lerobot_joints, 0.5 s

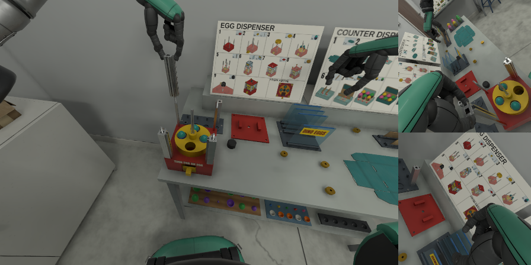R joints 127 94 -98 105 96 -74 -3, 456 -440 1086, 0 1 -100, 97 26 0, 23, tips 15 20 124, 15 74 125, 6 43 74, -10 40 66, -21 39 60. L joints 103 17 -65 57 113 -98 -56, 537 22 1149, -1 1 -100, 25 97 0, 11, tips 15 -28 124, 15 -62 125, 7 -45 63, -10 -42 56, -22 -42 51. Torso joints 244. Base. Head -6 41. Camera 137 -9 1293, 66 -8 -75, -11 -99 1
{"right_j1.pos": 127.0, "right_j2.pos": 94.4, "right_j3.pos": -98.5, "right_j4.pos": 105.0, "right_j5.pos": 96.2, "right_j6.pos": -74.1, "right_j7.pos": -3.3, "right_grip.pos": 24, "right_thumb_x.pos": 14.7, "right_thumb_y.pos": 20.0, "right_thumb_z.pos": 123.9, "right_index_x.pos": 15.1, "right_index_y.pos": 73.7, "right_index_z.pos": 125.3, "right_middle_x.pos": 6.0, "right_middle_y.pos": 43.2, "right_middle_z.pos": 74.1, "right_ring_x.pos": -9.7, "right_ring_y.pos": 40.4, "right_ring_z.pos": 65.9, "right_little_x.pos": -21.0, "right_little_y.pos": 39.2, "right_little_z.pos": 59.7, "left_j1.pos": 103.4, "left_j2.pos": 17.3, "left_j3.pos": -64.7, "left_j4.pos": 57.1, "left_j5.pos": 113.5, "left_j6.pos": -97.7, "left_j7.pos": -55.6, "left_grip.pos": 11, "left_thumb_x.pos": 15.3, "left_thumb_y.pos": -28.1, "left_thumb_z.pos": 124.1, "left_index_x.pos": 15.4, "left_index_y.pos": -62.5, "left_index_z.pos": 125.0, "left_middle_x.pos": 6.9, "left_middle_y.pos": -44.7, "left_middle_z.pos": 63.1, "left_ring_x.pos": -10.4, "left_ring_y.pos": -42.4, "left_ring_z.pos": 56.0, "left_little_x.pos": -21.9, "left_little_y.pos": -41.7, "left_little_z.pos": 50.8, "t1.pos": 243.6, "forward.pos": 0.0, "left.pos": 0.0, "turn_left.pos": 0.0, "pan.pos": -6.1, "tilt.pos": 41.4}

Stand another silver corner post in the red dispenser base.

{"right_j1.pos": 127.0, "right_j2.pos": 94.4, "right_j3.pos": -98.5, "right_j4.pos": 105.0, "right_j5.pos": 96.2, "right_j6.pos": -74.1, "right_j7.pos": -3.2, "right_grip.pos": 24, "right_thumb_x.pos": 14.9, "right_thumb_y.pos": 20.2, "right_thumb_z.pos": 123.9, "right_index_x.pos": 15.0, "right_index_y.pos": 73.0, "right_index_z.pos": 125.2, "right_middle_x.pos": 5.9, "right_middle_y.pos": 43.5, "right_middle_z.pos": 73.8, "right_ring_x.pos": -9.7, "right_ring_y.pos": 40.4, "right_ring_z.pos": 65.9, "right_little_x.pos": -21.6, "right_little_y.pos": 39.3, "right_little_z.pos": 59.1, "left_j1.pos": 102.1, "left_j2.pos": 17.4, "left_j3.pos": -64.8, "left_j4.pos": 58.2, "left_j5.pos": 112.9, "left_j6.pos": -97.0, "left_j7.pos": -56.9, "left_grip.pos": 0, "left_thumb_x.pos": 18.2, "left_thumb_y.pos": -55.6, "left_thumb_z.pos": 114.0, "left_index_x.pos": 20.2, "left_index_y.pos": -35.8, "left_index_z.pos": 114.0, "left_middle_x.pos": 6.9, "left_middle_y.pos": -44.7, "left_middle_z.pos": 63.0, "left_ring_x.pos": -10.6, "left_ring_y.pos": -42.6, "left_ring_z.pos": 55.8, "left_little_x.pos": -21.5, "left_little_y.pos": -41.7, "left_little_z.pos": 50.7, "t1.pos": 243.6, "forward.pos": 0.0, "left.pos": 0.0, "turn_left.pos": 0.0, "pan.pos": -6.0, "tilt.pos": 41.4}
